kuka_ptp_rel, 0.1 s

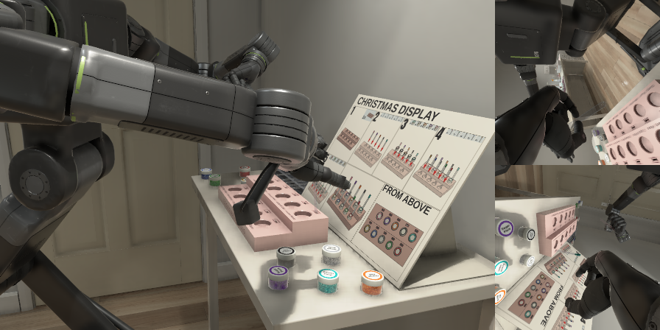R joints 81 62 -95 87 -22 48 19, 532 -216 178, 71 50 -50, -58 82 0, 27, tips 15 18 124, 15 76 125, 6 43 74, -10 40 66, -22 39 60. L joints 47 55 -40 116 120 -79 -112, 346 125 224, 32 -60 -73, 86 51 -4, 0, tips 18 -35 106, 18 -57 108, 7 -44 64, -10 -42 57, -22 -41 52. Torso joints 304. Base. Camera 488 -840 367, -13 96 -26, 99 13 0

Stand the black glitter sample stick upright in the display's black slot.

R: GRIP(27.2)
L: PTP_REL {A1 0.82, A2 -1.29, A3 -0.11, A4 -0.74, A5 0.08, A6 -1.10, A7 -1.25}
L: GRIP(0.0)
